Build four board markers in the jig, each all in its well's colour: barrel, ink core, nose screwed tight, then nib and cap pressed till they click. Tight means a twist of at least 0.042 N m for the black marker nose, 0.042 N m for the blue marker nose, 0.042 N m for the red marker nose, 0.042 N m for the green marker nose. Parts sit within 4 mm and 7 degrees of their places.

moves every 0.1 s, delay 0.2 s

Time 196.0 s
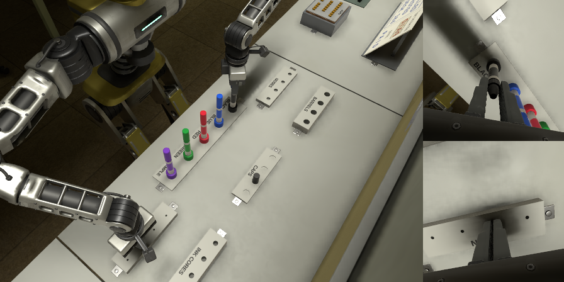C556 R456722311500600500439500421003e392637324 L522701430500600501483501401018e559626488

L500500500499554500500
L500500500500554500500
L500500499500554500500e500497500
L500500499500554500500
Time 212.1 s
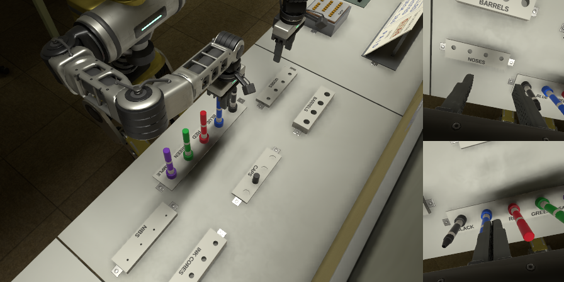C556 R515686407499600500440500420003e475620348 L558677445500600500440500420060e550621517

R514497541
R511499535
R507501525
R504503516
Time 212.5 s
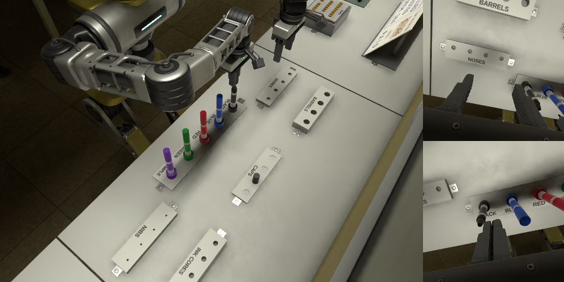C556 R521685425499600500440500420003e485620364 L558677445500600500440500420060e550621517

R502502507
hold
hold
hold
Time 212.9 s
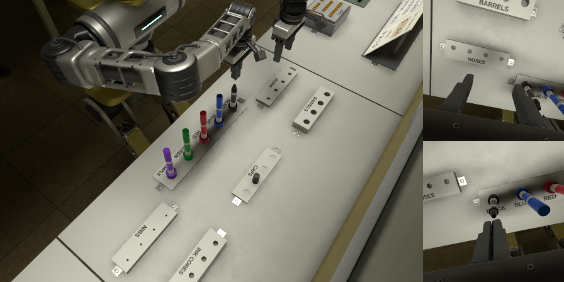C556 R522685430500600500440500420003e487621367 L558677445500600500440500420060e550621517

hold
R500506500
R499511500e501501502
R499511500500499500500
R500509500
R500507500
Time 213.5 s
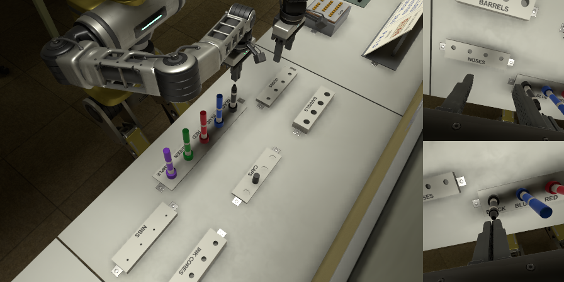C556 R522689430500600500440500420003e487622368 L558677445500600500440500420060e550622517

R500505500
R500504500
R500504500
hold
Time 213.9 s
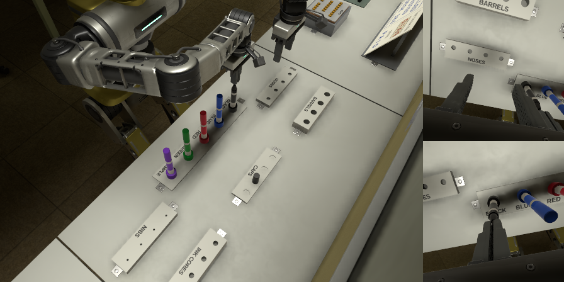C556 R522691430500600500440500420003e487623368 L558677445500600500440500420060e550622517

hold
hold
R500503500
R500507500
R500508500
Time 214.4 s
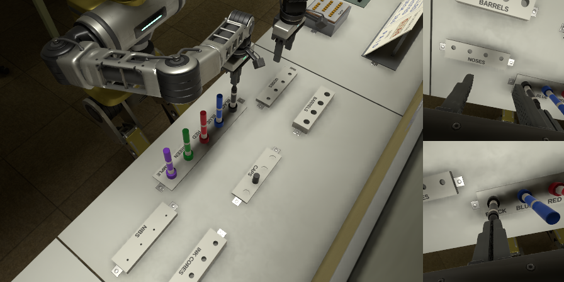C556 R522692430500600500440500420003e487624368 L558677445500600500440500420060e550622517

R500507500
R500508500
R500509500
R500510499
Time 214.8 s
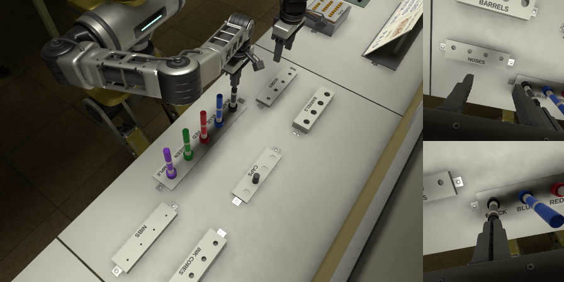C556 R522694430500600500440500420003e487625368 L558677445500600500440500420060e550621517

hold
hold
R499505500
R499501500500500500513
R500500499
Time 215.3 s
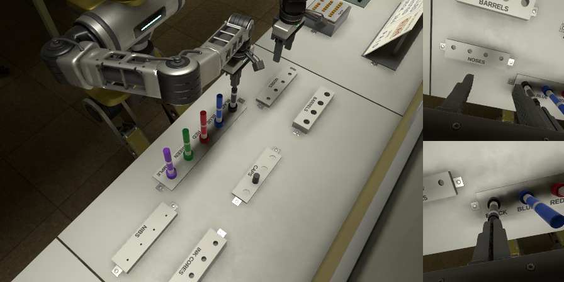C556 R522694430500600500440500420003e487625368 L558677445500600500440500420060e550622517

hold
hold
R500499500
R500496500
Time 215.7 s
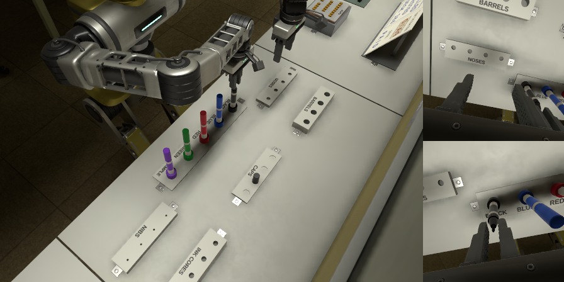C556 R522695429500600500440500420016e487625368 L558677445500600500440500420060e550622517

R500493500
R500489500
R500486499
R502488491
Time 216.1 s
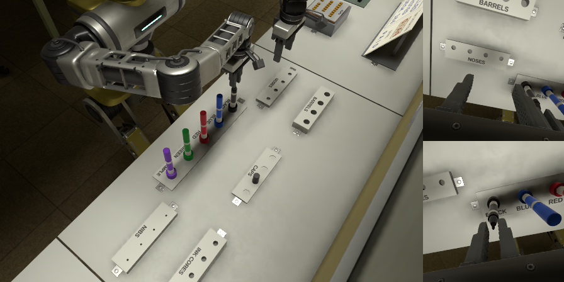C556 R522692429500600500440500420016e487623367 L558677445500600500440500420060e550622517

R504494481500500500517
R506502468
R508510457
R509514451
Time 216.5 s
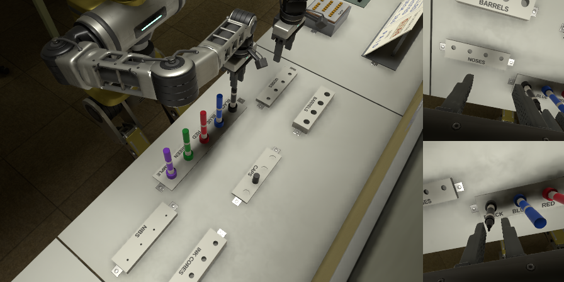C556 R524689421500600500440501420033e484622362 L558677445500600500440500420060e550622517

R510516449
R510517449
R510518449
R510518450499501500500
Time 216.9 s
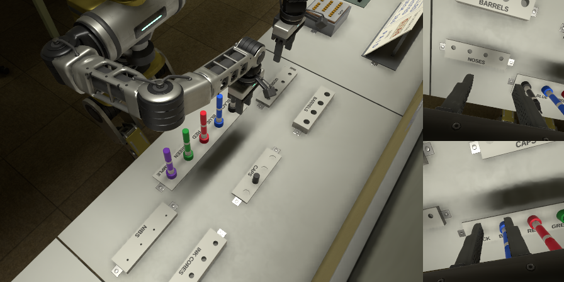C556 R528696399500600501440501420033e478627349 L558677445500600500440500420060e550622517

R510518450
R510518450
R510518451
R508517456
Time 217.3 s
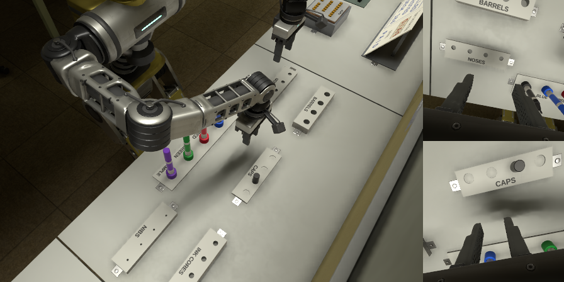C556 R533703377500600500440500420033e472632342 L558677445500600500440500420060e550622517

R507515463
R505513475
R503509485
R502505493
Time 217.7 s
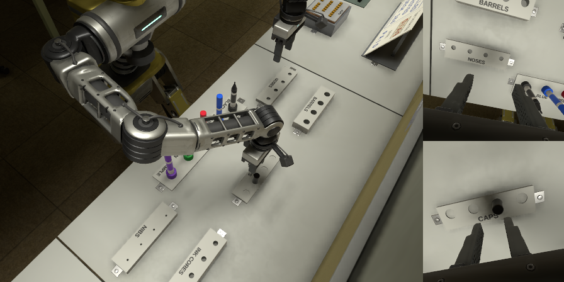C556 R536710361500600500440500420033e470637340 L558677445500600500440500420060e550622517

hold
hold
hold
hold
R500506501
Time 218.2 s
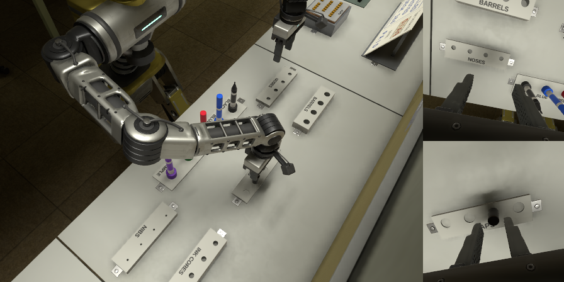C556 R537712359500600500440500420033e470638340 L558677445500600500440500420060e550622517

R500512501
R499515500
R499515500
R500514500
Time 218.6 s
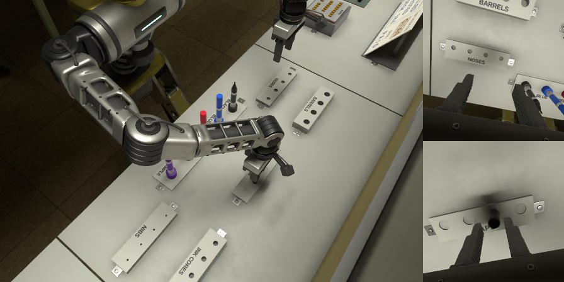C556 R537716360500600500440500420033e470640341 L558677445500600500440500420060e550622517

R501511500
R500508500
R500504500
hold
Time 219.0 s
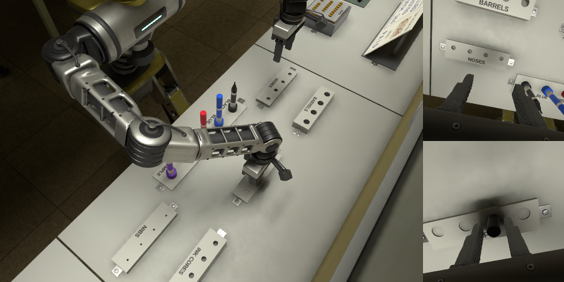C556 R537721360500600500440500420033e471643341 L558677445500600500440500420060e550622517

hold
R500500500500500500479
hold
hold
hold
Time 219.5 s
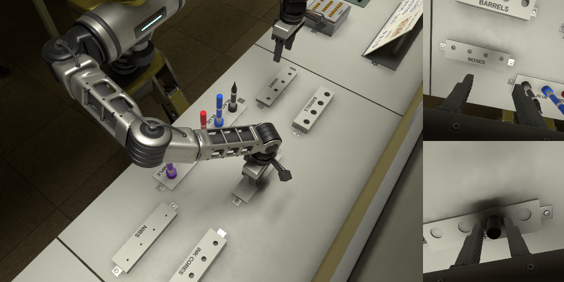C556 R537721360500600500440500420018e471643341 L558677445500600500440500420060e550622517

hold
R500500500500500500493
R500500500500500500504
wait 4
R500493500
R500484502
R498477510e499482498
R496473520e500480499
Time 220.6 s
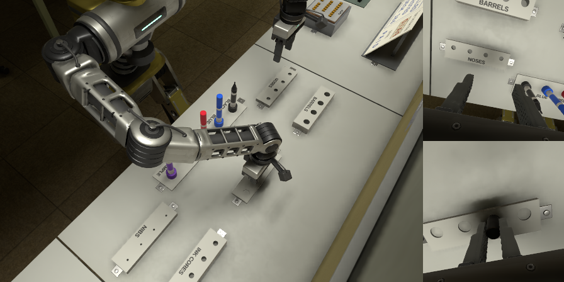C556 R537719360500600500440500420019e470641341 L559677445500600500440500420060e550622517

R494470532
R492470541
R491471546
R490473547
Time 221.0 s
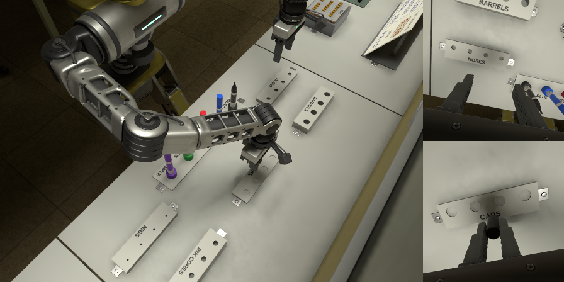C556 R535707370500600500440500420019e471633341 L558677445500600500440500420060e550621517

R490475548
R490477549
R491479551
R490480551
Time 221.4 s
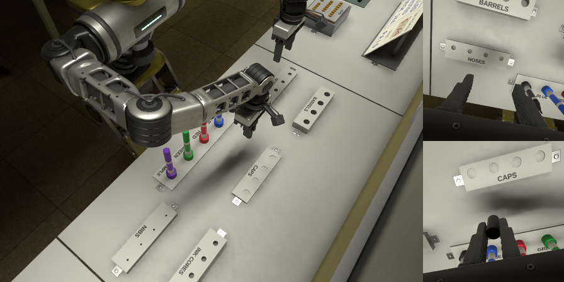C556 R530695391500600500440500420019e476626347 L558677445500600500440500420060e550621517

R490481551
R490483550e514487527
R491488546e513489528
R493492539
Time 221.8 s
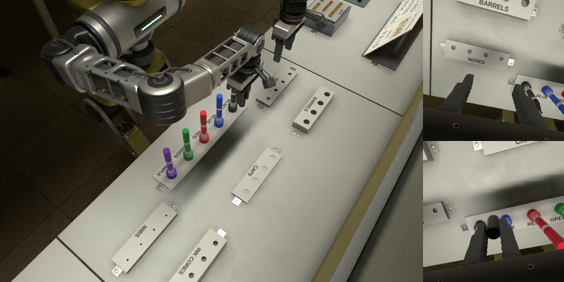C556 R525686413500600499440500420019e482620359 L558677445500600500440500420060e550621517

R495497528
R497500517
R498501508
hold
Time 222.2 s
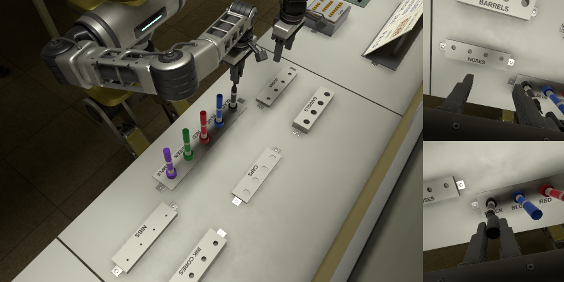C556 R522684429500600499440500420019e486619367 L558677445500600500440500420060e550622517

hold
hold
R501505500
R501511500
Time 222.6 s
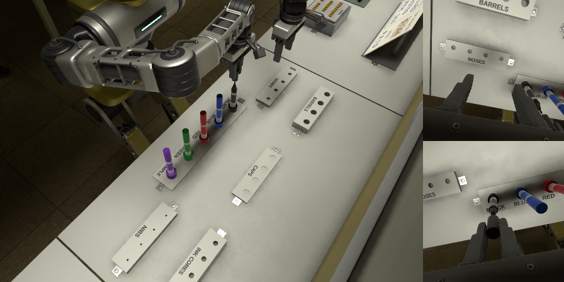C556 R521684430500600500440500420019e486619368 L558677445500600500440500420060e550622517

R500516500
R500518500
R500516500
R500513500
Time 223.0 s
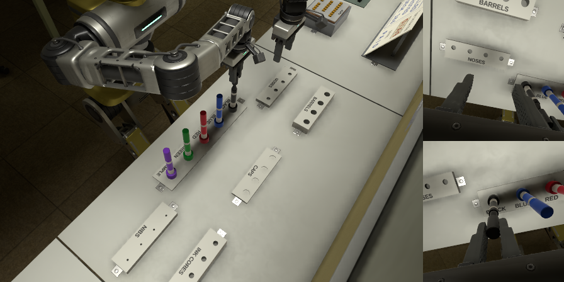C556 R522690430500600500440500420019e487622368 L558677445500600500440500420060e550622517

R500511500
R500509500
R500508500
R500509500
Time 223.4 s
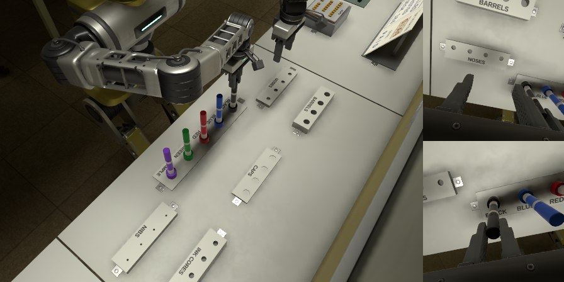C556 R522695430500600500440500420019e488624368 L558677445500600500440500420060e550622517

R500510500
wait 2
R500505500
R500501500501500500515
R500500500
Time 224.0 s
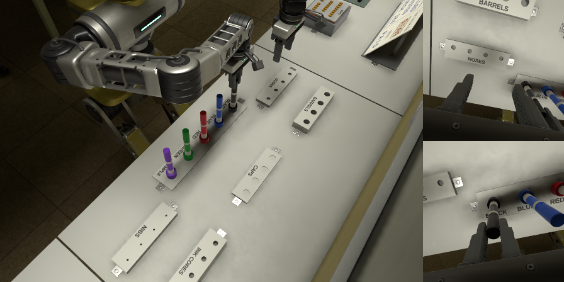C556 R522695430500600500440500420019e488624369 L558677445500600500440500420060e550622517

hold
R500499500500500500500
R500499500
R500495500
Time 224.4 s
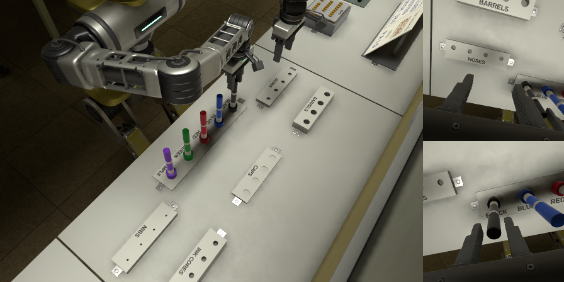C556 R522695430500600500440500420034e487625368 L558677445500600500440500420060e550622517

R500489500
R500484500
R499480499
R493478492
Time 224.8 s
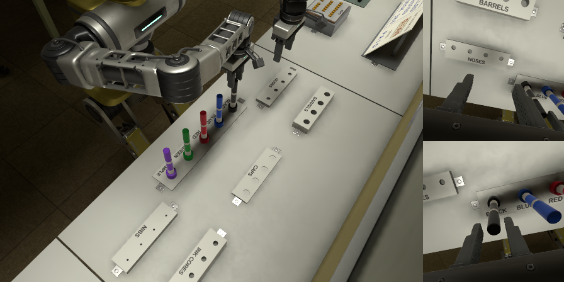C556 R522690430500600500440500420034e487622368 L558677445500600500440500420060e550622517

R487478483500500500536
R479479472
R473480465
R473482466
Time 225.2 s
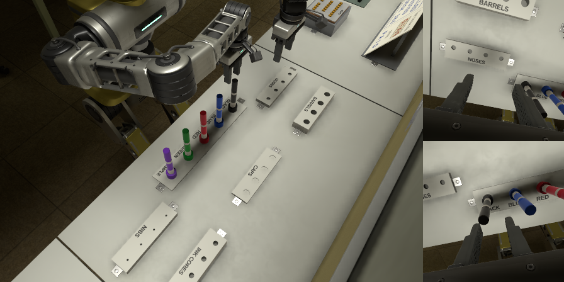C556 R516681423500600500440500420067e482617360 L559677445500600500440500420060e550622517

R476486470e475489473
R483492478
R489497486
R495500494
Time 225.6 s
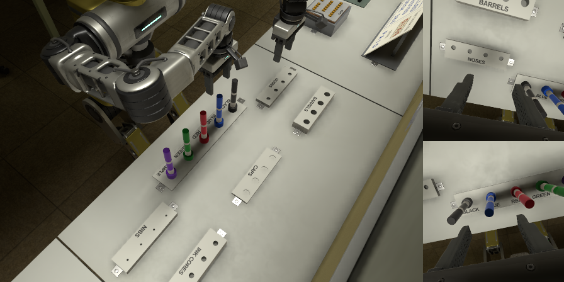C556 R506675410501600500440501420070e471613347 L558677445500600500440500420060e550622517

hold
R500500500
hold
hold
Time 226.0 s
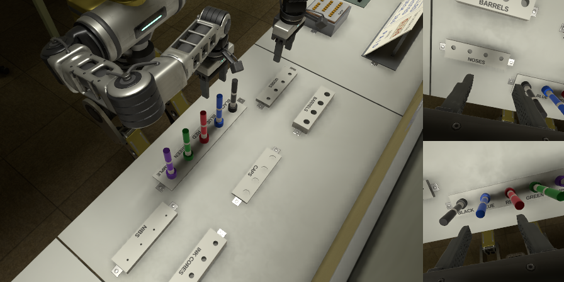C556 R505675408500600500440500420070e470613345 L558677445500600500440500420060e550622517

hold
hold
hold
hold
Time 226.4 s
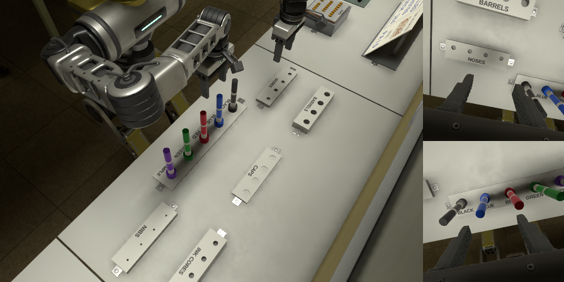C556 R505675408500600500440500420070e470613345 L558677445500600500440500420060e550622517

hold
hold
hold
hold
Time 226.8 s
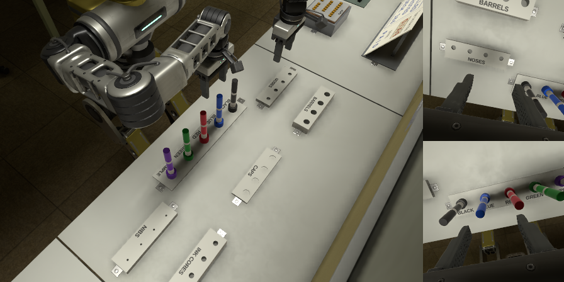C556 R505675408500600500440500420070e470613345 L558677445500600500440500420060e550622517

done
